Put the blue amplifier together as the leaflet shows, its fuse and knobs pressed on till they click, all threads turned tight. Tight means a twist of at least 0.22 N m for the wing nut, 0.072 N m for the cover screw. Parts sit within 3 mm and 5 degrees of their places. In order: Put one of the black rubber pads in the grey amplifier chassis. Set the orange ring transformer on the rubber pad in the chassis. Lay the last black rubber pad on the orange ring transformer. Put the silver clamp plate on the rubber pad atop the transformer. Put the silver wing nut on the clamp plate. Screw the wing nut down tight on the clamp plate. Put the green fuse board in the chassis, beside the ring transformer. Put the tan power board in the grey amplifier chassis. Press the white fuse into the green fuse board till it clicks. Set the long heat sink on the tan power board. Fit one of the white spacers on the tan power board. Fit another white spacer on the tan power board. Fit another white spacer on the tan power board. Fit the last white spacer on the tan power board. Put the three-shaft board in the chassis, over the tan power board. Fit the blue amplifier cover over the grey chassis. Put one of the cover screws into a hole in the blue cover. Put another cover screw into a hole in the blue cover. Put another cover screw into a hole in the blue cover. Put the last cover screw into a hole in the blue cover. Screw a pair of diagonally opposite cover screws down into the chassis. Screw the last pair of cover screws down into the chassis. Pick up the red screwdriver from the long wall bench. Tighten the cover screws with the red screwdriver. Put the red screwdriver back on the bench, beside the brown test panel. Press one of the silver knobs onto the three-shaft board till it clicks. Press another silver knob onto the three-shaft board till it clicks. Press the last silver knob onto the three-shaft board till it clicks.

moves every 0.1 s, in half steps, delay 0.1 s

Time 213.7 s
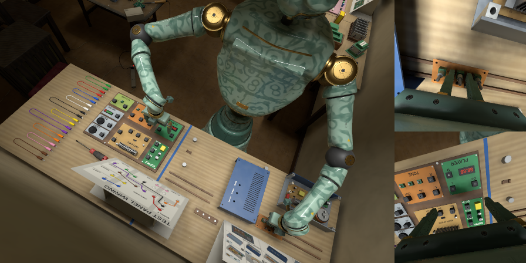C563 R474728366500600500589500455110e456655433 L611754258501600500589499454027e649670312

hold
hold
L502500500500500500473
hold
hold
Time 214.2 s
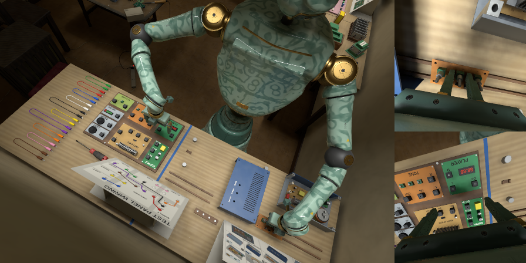C563 R474728366500600500589500455110e456655433 L611754258501600500589499454016e649670312

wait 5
L500498502
L500488502
L500476500
L500454500
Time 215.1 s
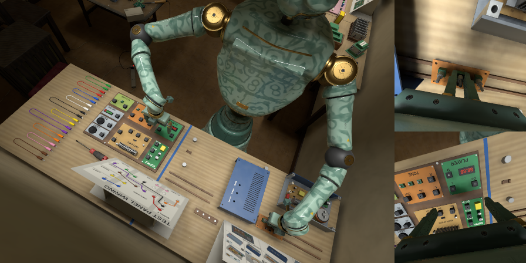C563 R474728366500600500589500455110e456655433 L611753258501600500589499454016e651670312

L502434502e536466490
L509418510
L523416522
L547438543
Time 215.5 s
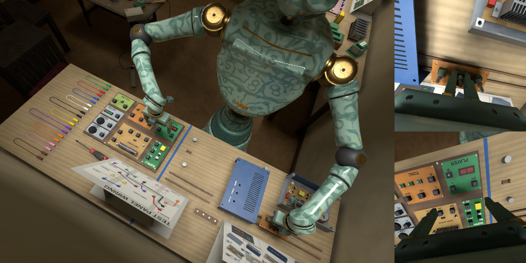C563 R474728366500600500589500455110e456655433 L613739259501600499589499454016e662662311

L568466562
L581486573
L581492573
L581496573
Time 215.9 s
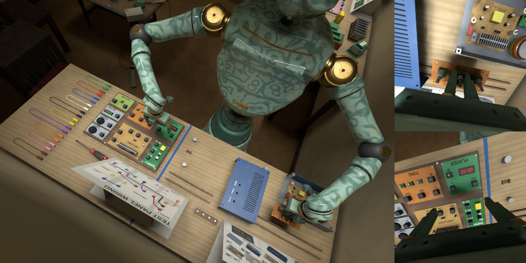C563 R474728366500600500589500455110e456655433 L627732272501600499589499454016e682655319

L581496571
L583498571
L581502571
L570518563
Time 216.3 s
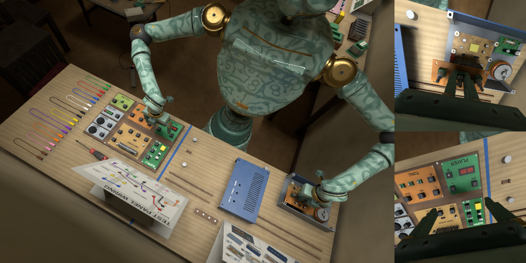C563 R474728366500600500589500455110e456655433 L644731287501600499589499454016e697645330

L554534550
L532542528
L512540510
L502526502
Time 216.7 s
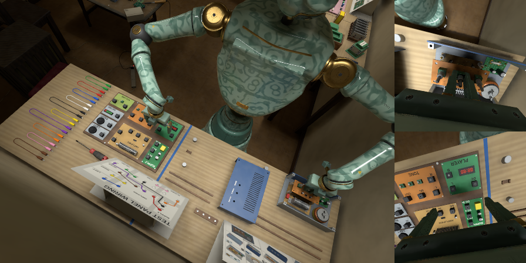C563 R474728366500600500589500454110e456655433 L654739296501600500589499454016e700643333

hold
hold
hold
hold
L500502500
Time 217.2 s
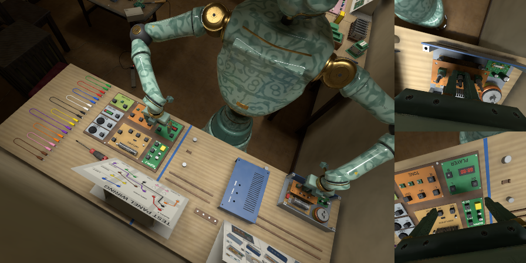C563 R474728366500600500589500455110e456655433 L654741296501600500589499454016e700644333

L500506500498502500500
L500508500
L500510500
L502508500
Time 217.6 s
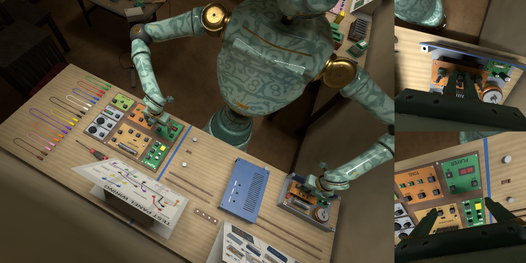C563 R474728366500600500589500455110e456655433 L654742296501600499588499453016e699645332

L502506500
L500506502
L500506502
hold
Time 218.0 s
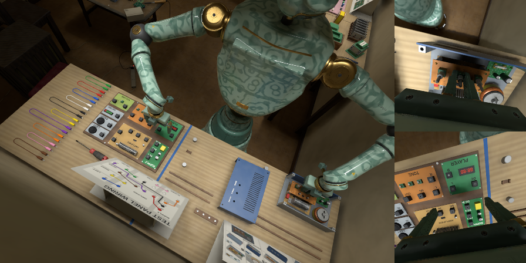C563 R474728366500600500589500455110e456655433 L654744296501600499588499453016e699646332

L500500500
hold
hold
L500502500
L500506500
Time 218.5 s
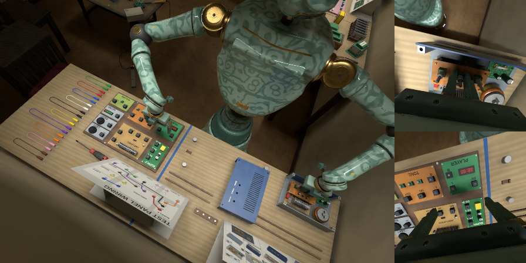C563 R474728366500600500589500455110e456655433 L654745296501600499588499453016e699646332

hold
L500502500
hold
hold
R510504477498488498500 L500502500500500500510
